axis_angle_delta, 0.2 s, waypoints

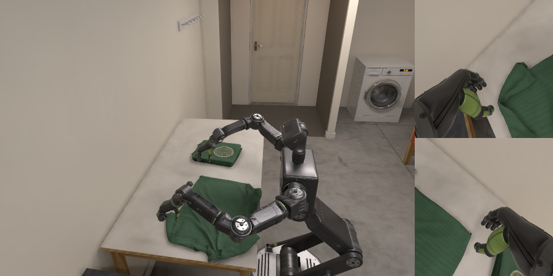R 584 -216 168, 0 0 -100, 100 1 0, 46, tips 15 17 125, 21 78 125, 4 77 125, -12 79 122, -28 81 109. L 644 305 162, -1 1 -100, -99 16 1, 49, tips 15 -15 125, 21 -79 125, 4 -79 126, -13 -79 122, -28 -81 109. Base. Camera 186 1280 1201, 21 -85 -49, -98 -20 -6

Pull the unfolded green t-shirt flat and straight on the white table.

right position: 0.5 0.3 -1.9; rotation: -0.01 0.06 1.00 1.0; gripper: 4.5; thumb: 0.0 -0.1 0.0; index: 0.0 0.1 0.0; middle: 0.0 0.1 0.0; ring: 0.0 0.1 0.0; little: 0.0 0.0 0.0
left position: 0.3 0.3 -1.9; rotation: -0.01 0.06 -1.00 1.0; gripper: 5.0; thumb: 0.0 0.0 0.0; index: 0.0 0.0 0.0; middle: 0.0 0.0 0.0; ring: 0.0 0.1 0.0; little: 0.0 0.1 0.0
base: 0.0 0.0 0.0
